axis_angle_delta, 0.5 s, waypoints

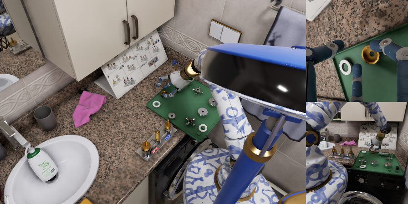R 619 126 55, 27 59 -76, -31 -70 -65, 47, tips 0 -32 147, 27 16 147, -27 16 147. Base. Camera -260 428 1071, 61 -17 -77, -26 -97 1

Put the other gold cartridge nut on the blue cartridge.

position: 0.0 -0.1 -2.4; rotation: -0.03 0.05 -1.00 0.5; gripper: 4.9; thumb: 0.0 -0.1 0.0; index: 0.1 0.1 0.0; middle: -0.1 0.1 0.0
base: 0.0 0.0 0.0
